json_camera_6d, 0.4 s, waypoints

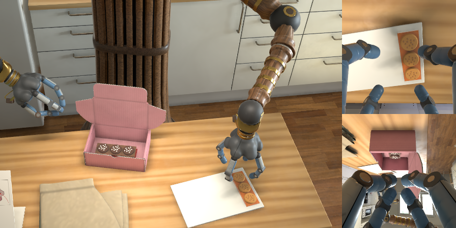R -420 -23 1831, 73 53 43, 55 -83 9, 18, tips 0 -19 178, 18 0 179, 0 19 179, -19 0 179. L 244 193 1791, -5 70 71, 57 -57 60, 94, tips 0 57 179, 56 0 179, 0 -56 179, -57 0 179. Base. Camera 2365, 5 -70 -71
{"right": {"position": [-0.420, -0.023, 1.831], "rotation": [-0.409, -0.170, 0.897, 0.548, -0.831, 0.093], "gripper": 0.018, "thumb": [0.000, -0.019, 0.178], "index": [0.018, 0.000, 0.179], "middle": [0.000, 0.019, 0.179], "ring": [-0.019, 0.000, 0.179]}, "left": {"position": [0.244, 0.193, 1.791], "rotation": [-0.823, -0.430, 0.371, 0.566, -0.570, 0.596], "gripper": 0.094, "thumb": [0.000, 0.057, 0.179], "index": [0.056, 0.000, 0.179], "middle": [0.000, -0.056, 0.179], "ring": [-0.057, 0.000, 0.179]}, "base": [0.000, 0.000, 0.000]}

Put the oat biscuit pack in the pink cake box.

{"right": {"position": [-0.419, -0.023, 1.831], "rotation": [-0.409, -0.169, 0.897, 0.548, -0.832, 0.093], "gripper": 0.018, "thumb": [0.000, -0.020, 0.179], "index": [0.019, 0.000, 0.179], "middle": [0.000, 0.019, 0.179], "ring": [-0.019, 0.000, 0.179]}, "left": {"position": [0.278, 0.229, 1.811], "rotation": [-0.919, -0.306, 0.249, 0.393, -0.648, 0.653], "gripper": 0.094, "thumb": [0.000, 0.057, 0.179], "index": [0.057, 0.000, 0.179], "middle": [0.000, -0.056, 0.178], "ring": [-0.056, 0.000, 0.179]}, "base": [0.000, 0.000, 0.000]}
